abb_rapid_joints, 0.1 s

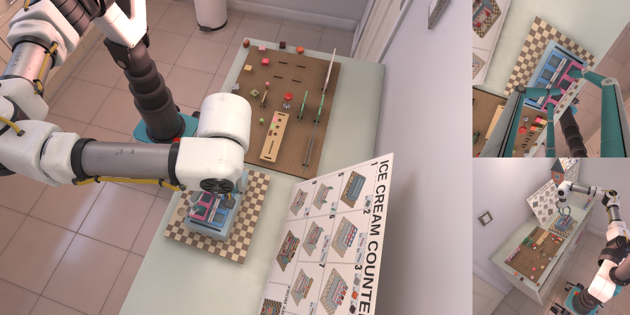R joints 113 63 -106 83 -82 99 15, 534 -406 960, -11 -4 -99, -99 -6 11, 65, tips 0 17 189, 44 23 199, -44 23 199. Torso joints 296. Base. Camera 695 -618 1615, -22 43 -88, 92 39 -4
MoveAbsJ [112.9,63.4,-105.8,82.6,-82.5,98.5,14.6], vmax, fine, tool0;
g_MoveTo 65.1;
Set_thumb [0.0,17.3,188.7];
Set_index [44.1,23.4,199.4];
Set_middle [-43.9,23.1,199.3];
Set_torso [295.6];
Set_base [0.0,0.0,0.0];

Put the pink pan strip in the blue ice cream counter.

MoveAbsJ [112.1,61.7,-106.2,80.2,-81.9,99.8,13.5], vmax, fine, tool0;
g_MoveTo 50.5;
Set_thumb [0.0,17.5,188.6];
Set_index [36.2,22.4,198.7];
Set_middle [-36.0,22.2,198.7];
Set_base [0.0,-0.2,0.0];
